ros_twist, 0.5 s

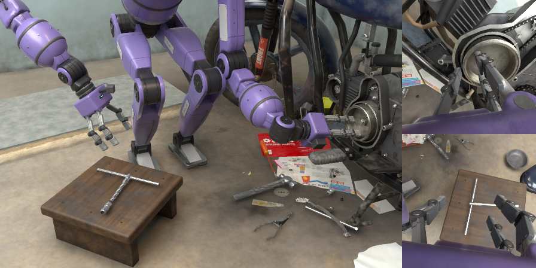R 267 -243 310, 34 44 -83, 70 -71 -9, 102. L 550 449 322, 7 98 -18, 53 11 84, 37. Camera 1525 -490 998, -81 35 -48, 39 92 0

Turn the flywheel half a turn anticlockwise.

right_twist: {linear: {x: 0.000, y: 0.000, z: 0.000}, angular: {x: 0.00, y: 0.00, z: 0.00}}
right_gripper: {position: 0.102}
left_twist: {linear: {x: -0.010, y: -0.088, z: 0.023}, angular: {x: 0.00, y: 0.11, z: 0.00}}
left_gripper: {position: 0.054}
